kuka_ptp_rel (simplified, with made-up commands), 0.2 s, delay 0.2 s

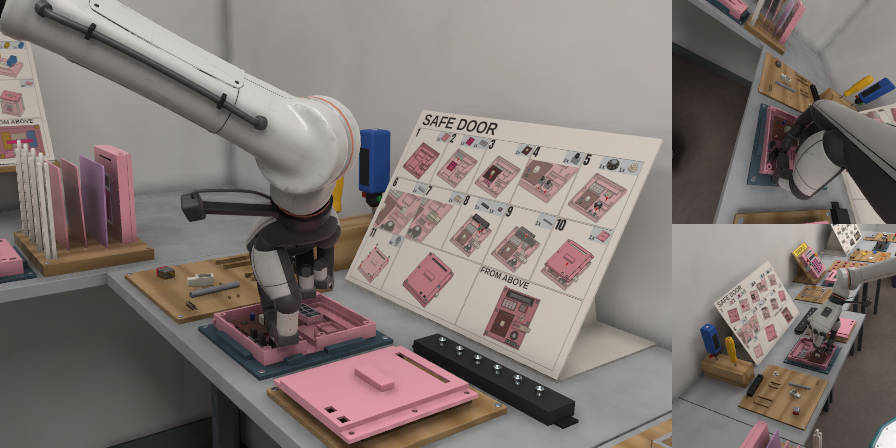R joints 78 16 103 20 77 -133, 298 -465 12, 2 -5 -100, 98 22 1, 0, tips 24 52 155, 26 81 157, 9 62 96, -14 59 85, -31 57 77. Torso joints 285. Base. Camera -509 -517 362, 97 -2 -25, -2 -100 1

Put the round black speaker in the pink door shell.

PTP_REL {A1 0.02, A2 0.52, A3 -0.70, A4 -0.61, A5 0.93, A6 0.43}
